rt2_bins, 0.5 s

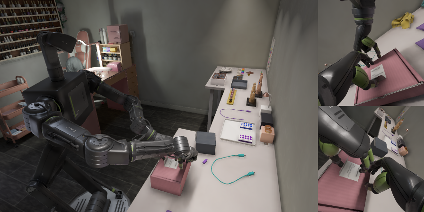R 620 -150 107, -8 4 -100, 44 90 1, 32, tips 15 23 124, 23 70 125, 6 70 125, -10 40 67, -21 39 60. L 558 -118 114, 30 -6 -95, -93 21 -30, 48, tips 16 -13 124, 24 -76 125, 6 -76 125, -10 -40 66, -21 -39 60. Base. Camera 587 -840 774, -9 88 -46, 100 7 -5

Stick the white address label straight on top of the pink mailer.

0 128 128 128 128 128 128 171 128 128 128 128 128 128 128 128 128 128 128 128 128 128 128 126 130 131 128 127 128 139 128 126 128 128 128 128 128 128 128 128 128 128 128 128 128 128 128 128
